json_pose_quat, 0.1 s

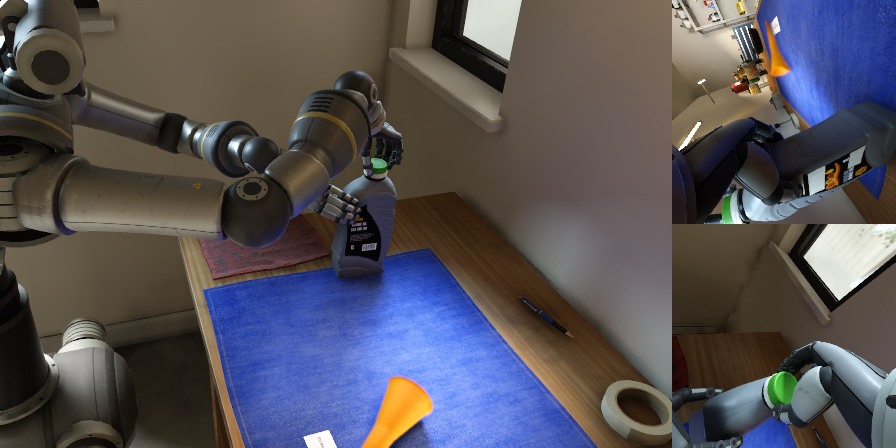R 769 -78 247, 0 0 -100, 84 54 0, 35, tips 4 18 103, 20 64 105, 6 67 105, -11 61 102, -23 72 92. L 722 -73 153, 90 -8 -42, 8 100 -1, 50, tips 10 -12 104, 18 -75 106, 3 -75 106, -10 -76 102, -24 -74 91. Camera 317 -1032 787, 31 78 -54, 94 -34 5
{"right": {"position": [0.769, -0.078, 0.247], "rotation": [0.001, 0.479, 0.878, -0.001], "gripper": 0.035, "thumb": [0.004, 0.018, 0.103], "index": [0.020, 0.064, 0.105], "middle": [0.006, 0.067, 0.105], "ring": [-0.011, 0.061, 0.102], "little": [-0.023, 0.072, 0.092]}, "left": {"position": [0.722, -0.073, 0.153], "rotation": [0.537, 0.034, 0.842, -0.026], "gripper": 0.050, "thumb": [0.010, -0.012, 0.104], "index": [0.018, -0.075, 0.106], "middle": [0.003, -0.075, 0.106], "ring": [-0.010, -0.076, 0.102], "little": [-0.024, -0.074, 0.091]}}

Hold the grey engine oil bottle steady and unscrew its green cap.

{"right": {"position": [0.770, -0.079, 0.246], "rotation": [0.001, 0.331, 0.944, -0.001], "gripper": 0.021, "thumb": [0.011, 0.034, 0.101], "index": [0.019, 0.062, 0.105], "middle": [0.004, 0.060, 0.104], "ring": [-0.011, 0.063, 0.102], "little": [-0.023, 0.073, 0.092]}, "left": {"position": [0.721, -0.073, 0.150], "rotation": [0.536, 0.036, 0.843, -0.025], "gripper": 0.035, "thumb": [0.010, -0.036, 0.099], "index": [0.019, -0.064, 0.106], "middle": [0.004, -0.068, 0.105], "ring": [-0.010, -0.073, 0.102], "little": [-0.024, -0.072, 0.092]}}
